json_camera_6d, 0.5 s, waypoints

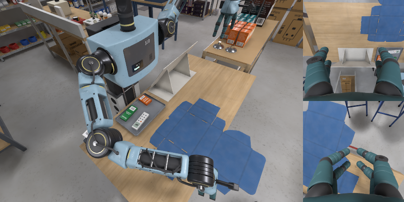R 221 314 542, 40 57 71, -32 82 -47, 15, tips 19 -16 131, 19 15 131, -19 15 131, -19 -16 131. L 367 -361 725, 6 67 74, -64 59 -49, 112, tips 19 66 131, 19 -66 131, -19 -66 131, -19 66 131. Base. Camera 1566, -6 -67 -74
{"right": {"position": [0.221, 0.314, 0.542], "rotation": [0.856, 0.038, -0.515, -0.322, 0.820, -0.474], "gripper": 0.015, "thumb": [0.019, -0.016, 0.131], "index": [0.019, 0.015, 0.131], "middle": [-0.019, 0.015, 0.131], "ring": [-0.019, -0.016, 0.131]}, "left": {"position": [0.367, -0.361, 0.725], "rotation": [0.767, 0.447, -0.461, -0.640, 0.595, -0.487], "gripper": 0.112, "thumb": [0.019, 0.066, 0.131], "index": [0.019, -0.066, 0.131], "middle": [-0.019, -0.066, 0.131], "ring": [-0.019, 0.066, 0.131]}, "base": [0.000, 0.000, 0.000]}

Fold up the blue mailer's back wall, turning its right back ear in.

{"right": {"position": [0.163, 0.303, 0.626], "rotation": [0.896, 0.289, -0.337, -0.289, 0.956, 0.051], "gripper": 0.014, "thumb": [0.019, -0.015, 0.131], "index": [0.019, 0.015, 0.131], "middle": [-0.019, 0.015, 0.131], "ring": [-0.019, -0.016, 0.131]}, "left": {"position": [0.367, -0.360, 0.725], "rotation": [0.767, 0.446, -0.461, -0.639, 0.595, -0.487], "gripper": 0.112, "thumb": [0.019, 0.066, 0.131], "index": [0.019, -0.066, 0.131], "middle": [-0.019, -0.066, 0.131], "ring": [-0.019, 0.066, 0.131]}, "base": [0.000, 0.000, 0.000]}
